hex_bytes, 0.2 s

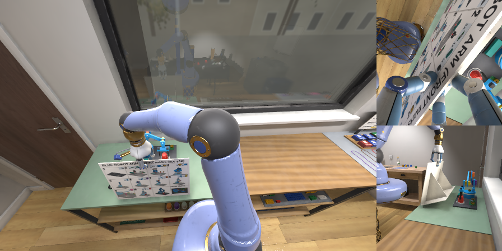R -202 537 329, 0 100 -5, -7 5 100, 0, tips 0 -12 145, 6 2 145, -5 2 146. Base. Camera 1623, 0 66 75, 100 0 0

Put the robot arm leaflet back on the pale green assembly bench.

7F77FF82A800800800F90800800800800800800800800800800800800
